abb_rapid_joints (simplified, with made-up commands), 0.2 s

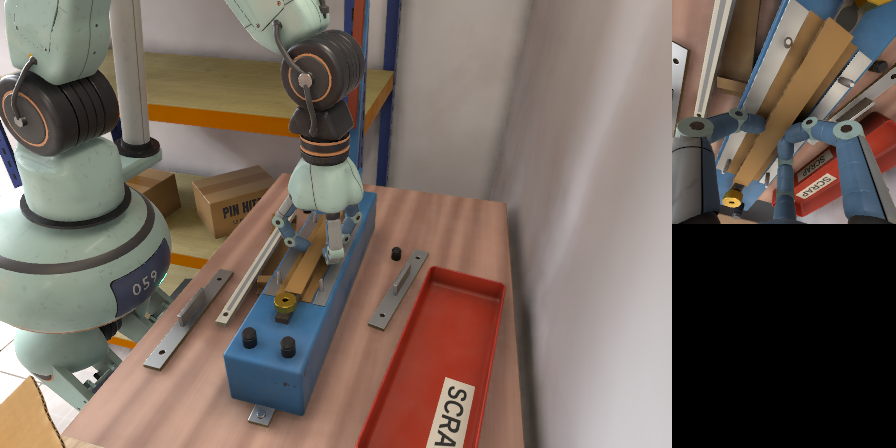R joints 2 11 118 1 41 -7, 391 -16 77, 0 0 -100, 100 6 0, 14, tips 0 -29 132, 8 5 130, -4 5 131. Torso joints 208. Base. Camera 570 -490 453, -28 79 -54, 94 33 1
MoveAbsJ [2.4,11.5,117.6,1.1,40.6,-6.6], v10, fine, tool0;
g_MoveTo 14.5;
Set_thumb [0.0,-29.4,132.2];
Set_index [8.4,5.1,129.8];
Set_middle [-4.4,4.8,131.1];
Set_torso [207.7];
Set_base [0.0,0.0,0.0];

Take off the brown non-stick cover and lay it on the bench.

MoveAbsJ [2.4,11.1,117.7,1.1,40.8,-6.6], v10, fine, tool0;
g_MoveTo 0.5;
Set_thumb [0.0,-24.4,130.3];
Set_index [3.0,1.5,125.4];
Set_middle [2.3,-1.3,124.5];
